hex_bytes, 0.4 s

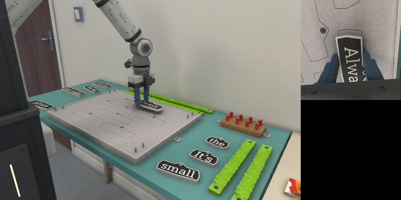R -37 336 852, 0 100 0, 67 0 74, 40. Base. Camera 1183, 0 36 93, 100 0 0

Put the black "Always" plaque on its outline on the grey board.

8188108357FF7FF7E2ADC800800800
